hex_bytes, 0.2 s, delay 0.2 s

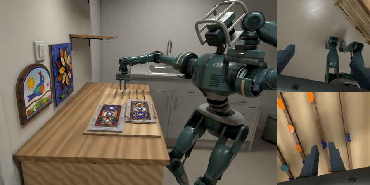R -104 395 1372, 0 100 -1, -100 0 -2, 21. L 373 142 647, 0 100 0, -55 0 84, 110. Base. Camera 449, 2 29 96, 100 -5 0

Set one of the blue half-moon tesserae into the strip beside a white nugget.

7FE800846800800800CFC800800800800800800000800800800
